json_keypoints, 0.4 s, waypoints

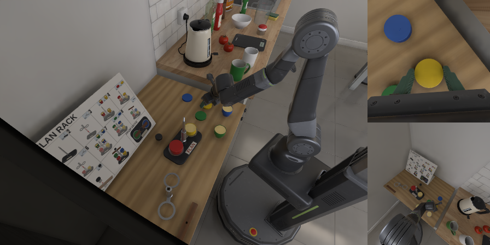R 520 88 17, 41 -7 -91, -16 -99 0, 59. Camera 76 671 757, 45 -42 -78, -67 -74 2
{"arm": {"points": [470.9, 96.2, 125.9, 526.2, 126.7, 16.6, 513.3, 49.2, 16.7]}}

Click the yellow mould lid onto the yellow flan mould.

{"arm": {"points": [462.2, 107.6, 173.1, 512.1, 141.3, 63.8, 511.3, 72.7, 63.8]}}
